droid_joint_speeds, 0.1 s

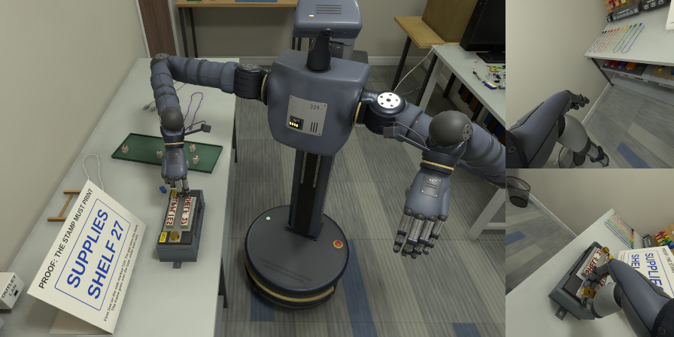R joints 105 86 -111 131 77 -50 17, 423 -285 925, -1 0 -100, 85 52 -1, 15, tips 15 32 124, 24 61 124, 7 64 124, -10 43 56, -22 42 51. L joints 74 73 -37 120 79 -98 40, 460 339 1115, 0 0 -100, -100 0 0, 96, tips 15 12 123, 21 -106 124, 4 -106 125, -12 -107 122, -28 -104 102. Torso joints 644. Base. Camera 998 241 1690, -66 -32 -67, -44 90 0

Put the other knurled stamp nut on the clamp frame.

[-0.01, 0.00, 0.01, 0.02, -0.07, -0.01, 0.14, 0.99, 0.000, 0.000, 0.000, 0.000, 0.000, 0.000, 0.000, 0.000, 0.000, 0.000, 0.000, 0.000, 0.000, 0.000, 0.000, 0.00, 0.01, 0.00, 0.01, 0.01, 0.00, 0.00, 0.00, 0.000, 0.000, 0.000, 0.000, 0.000, 0.000, 0.000, 0.000, 0.000, 0.000, 0.000, 0.000, 0.000, 0.000, 0.000, 0.000, 0.000, 0.000, 0.00]
